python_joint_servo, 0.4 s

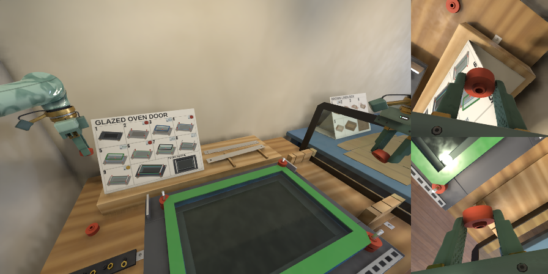R joints 128 66 -98 74 149 -138 -25, 507 -506 303, 0 0 -100, 100 -7 0, 36. L joints 124 46 -115 53 153 -115 172, 599 432 249, -3 -12 -99, 76 64 -10, 36. Torso joints 246. Base. Head 0 30. Camera 196 0 535, 87 0 -50, 0 -100 0
right.servo_j([2.238, 1.153, -1.716, 1.291, 2.592, -2.416, -0.444])
right.gripper.move(0.036)
left.servo_j([2.172, 0.805, -2.008, 0.922, 2.663, -2.006, 3.008])
left.gripper.move(0.036)
torso.move(0.246)
base.move(0.000, 0.000, 0.000)
head.move(0.002, 0.523)

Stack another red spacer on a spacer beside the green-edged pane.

right.servo_j([2.244, 1.152, -1.717, 1.290, 2.597, -2.422, -0.440])
right.gripper.move(0.031)
left.servo_j([2.375, 0.812, -2.232, 1.412, 2.431, -1.490, 3.021])
left.gripper.move(0.032)
torso.move(0.245)
